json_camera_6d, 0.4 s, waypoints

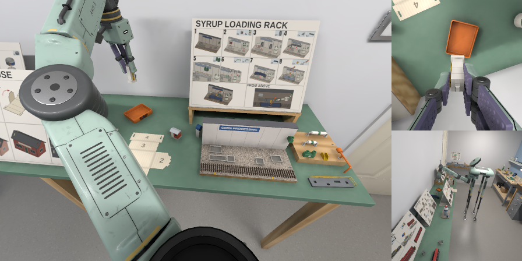R -240 -231 584, 5 63 77, -89 -33 32, 17. Base. Head 7 45. Camera 467, 0 -71 -70
{"arm": {"position": [-0.240, -0.231, 0.584], "rotation": [-0.462, 0.700, -0.545, -0.886, -0.332, 0.324], "gripper": 0.017}, "base": [0.000, 0.000, 0.000], "head": [0.122, 0.780]}

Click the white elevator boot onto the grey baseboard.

{"arm": {"position": [-0.241, -0.231, 0.584], "rotation": [-0.461, 0.701, -0.544, -0.886, -0.332, 0.324], "gripper": 0.009}, "base": [-0.005, 0.030, 0.003], "head": [0.120, 0.779]}
